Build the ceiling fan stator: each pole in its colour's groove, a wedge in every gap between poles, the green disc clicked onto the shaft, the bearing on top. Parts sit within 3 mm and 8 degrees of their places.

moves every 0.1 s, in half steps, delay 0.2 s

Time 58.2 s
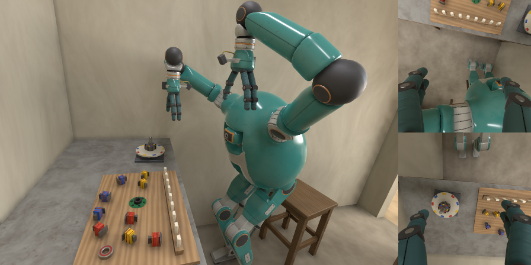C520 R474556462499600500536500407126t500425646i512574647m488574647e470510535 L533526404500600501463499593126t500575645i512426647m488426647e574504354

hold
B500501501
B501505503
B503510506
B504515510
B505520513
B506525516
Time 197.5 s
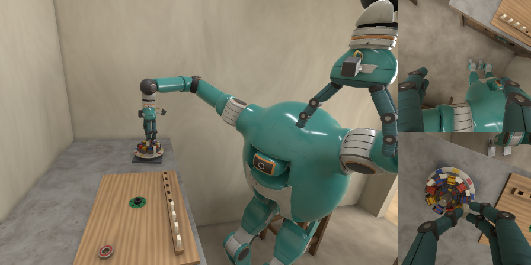C520 R448589467500600500556500417006t500489646i512516646m488509647e498530522 L571526336500600501440499580126t500575645i512426647m488426647e623504299

R497500497495496504500
R496500495494494502500e505508506
R497500497496496501500
R497504497496498501500
R500512500
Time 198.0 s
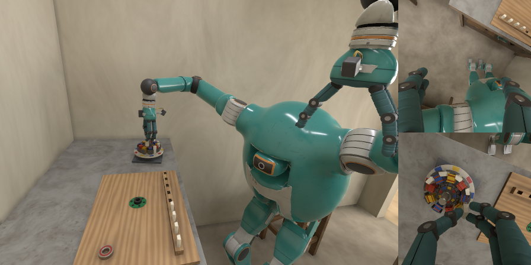C520 R447589466499600497558498419006t500489646i512516646m488509647e498531523 L571526336500600501440499580126t500575645i512426647m488426647e623505299

R500520500
R500526500
R500530500
R500530500500502500500
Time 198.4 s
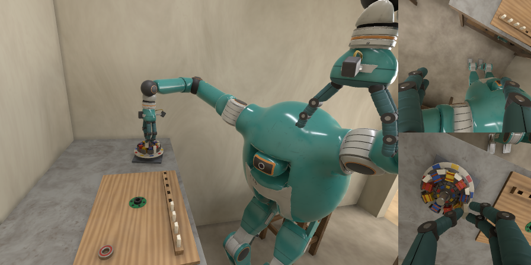C520 R447591466498600495559497419006t500489646i512516646m488509647e499531523 L571526336500600501440499580126t500575645i512426647m488426647e623505299

R501526502500504500500
R500518500500506500500
R498510501500508500500
hold
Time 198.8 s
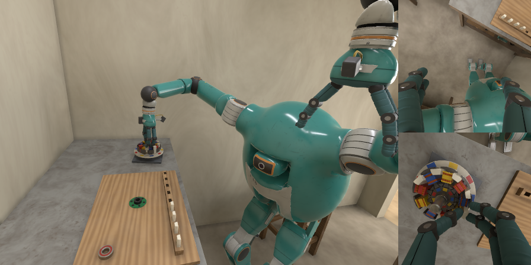C520 R447597466498600495558497418006t500489646i512516646m488509647e499531523 L571526336500600501440499580126t500575645i512426647m488426647e623505299

Rt500501500
hold
hold
Rm500498499
Rt500500499m500499500
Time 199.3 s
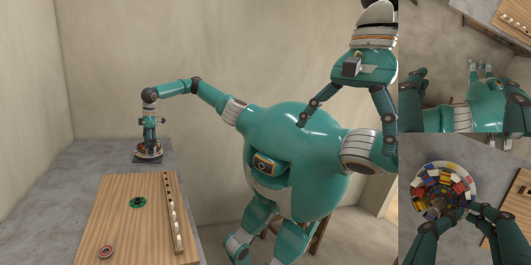C520 R447598466498600495555497416006t500489646i512516646m488509647e498531523 L571526336500600501440499580126t500575645i512426647m488426647e623505299

Rt500498500i500502500m500502500
R500500500t500497500i500503500m500503500
Rt500495500i500505500m500504499
Rt500491500i500507500m500510499
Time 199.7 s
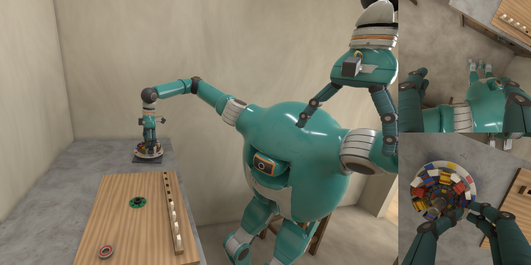C520 R447598466498600495555497416008t500489645i512517646m488510647e498531523 L571526336500600501440499580126t500575645i512426647m488426647e623505299

Rt500491500i500504500m500508500
Rt500495500i500500501m500506500
Ri500497500
hold
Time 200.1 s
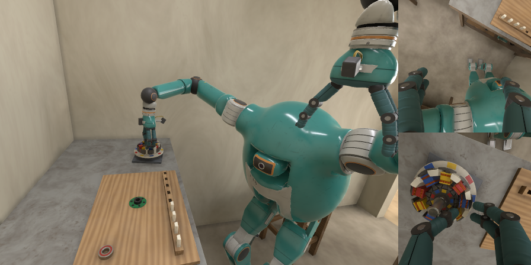C520 R447598466498600495555497416023t500480645i512523646m488518647e498531523 L571526336500600501440499580126t500575645i512426647m488426647e623505299

R500494500
R500480500
R503472495500496500500
R509472482501490502500
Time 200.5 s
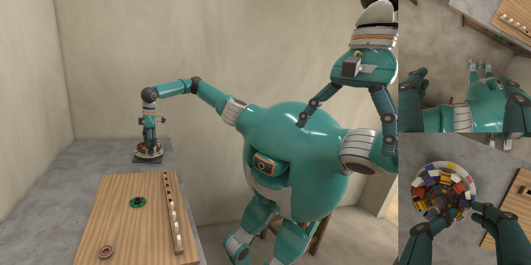C520 R447597466498600495555497416023t500479645i512520646m488519647e499531523 L571526336500600501440499580126t500575645i512426647m488426647e623505299

R520480455501474502500
R532490422501456502500
R543498398504442502500
R550500387504436502500
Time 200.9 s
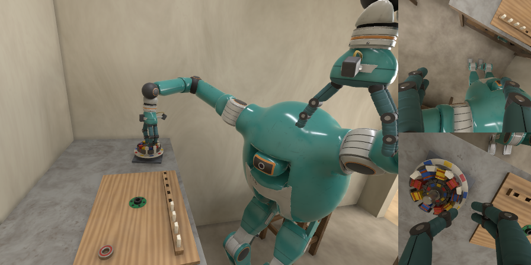C520 R450592459498600495566498425023t500479645i512520646m488519647e497530522 L571526336500600501440499580126t500575645i512426647m488426647e623505299

R551500384503432500500
R552500383503432500500e439478415
R554500382501432502500
R551498382501432502500
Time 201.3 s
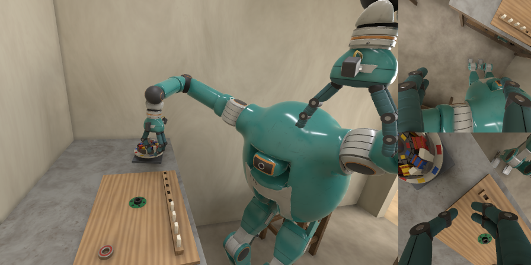C520 R460592435499600498594500465023t500479645i512520646m488519647e485528509 L571526336500600501440499580126t500575645i512426647m488426647e623505299

R552502383502432499500
R552502383502432499500
R551504384502432499500e470492377
R552506383500432500500e482492373
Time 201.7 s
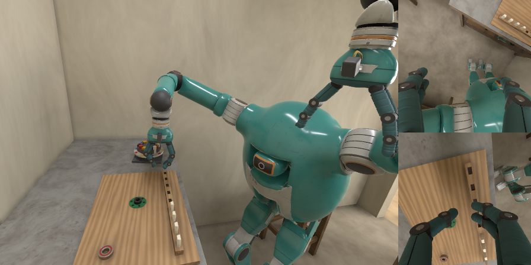C520 R472592409499600499599501516023t500479645i512520646m488519647e473524486 L571526336500600501440500580126t500575645i512426647m488426647e623504299

R548516391500438500500e490502379
R541532405500446500500e494516397
R528534433500460500500e498520424
R517524463499478498500e500514459
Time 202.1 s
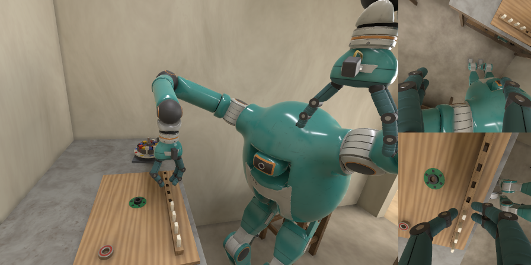C520 R481594387499600500583500556023t500479645i512520646m488519647e469523459 L571526336500600501440499580126t500575645i512426647m488426647e623504299

R506510488499492498500
hold
R500500500
hold
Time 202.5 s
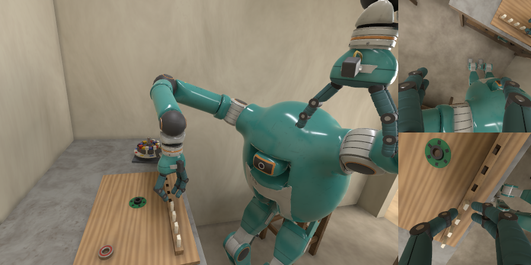C520 R485599378500600501570499571023t500479645i512520646m488519647e468526448 L571526336500600501440499580126t500575645i512426647m488426647e623504299

hold
R498506501t500501500m500499500
R500512503498502501500t500505499i500497499m500496499
R499526506498504501500t500501500i500499500m500499500
R499534506500504500500t500504499i500496499m500496499
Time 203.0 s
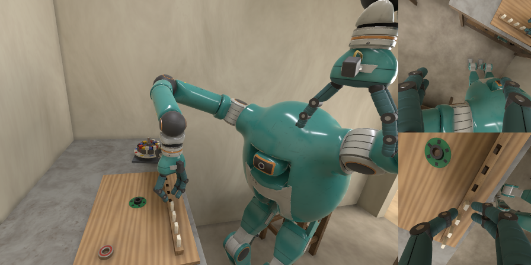C520 R485600378500600500570500571023t500480645i512520646m488519647e468526448 L571526336500600501440499580126t500575645i512426647m488426647e623504299

R501530504t500501501i500498501m500499501
R501520502t500502500i500499500m500498500
Rt500506498i500496499m500495499
Rt500499500i500499500m500499500
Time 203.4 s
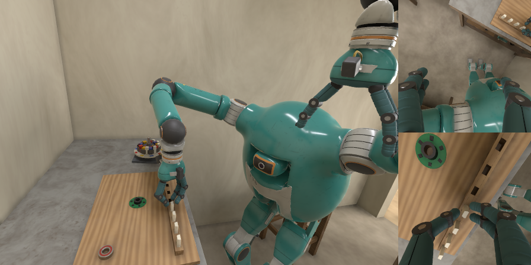C520 R485606378500600500572500570016t500483645i512517646m488516647e467529448 L571526336500600501440499580126t500575645i512426647m488426647e623504299

Rm500501500
hold
Rt500504501m500496500
Rt500504501m500496500
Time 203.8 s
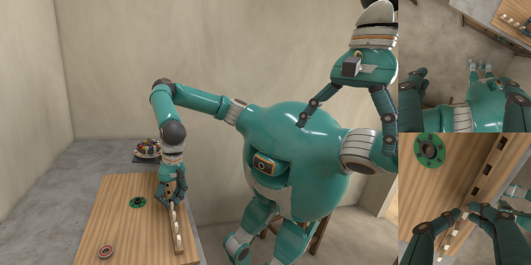C520 R486607378500600500572500570015t500483645i512516646m488515646e467530448 L571526336500600501440499580126t500575645i512426647m488426647e623504299

Rt500505500m500496500
Rt500504500m500495500
Rm500495499
Rm500495499
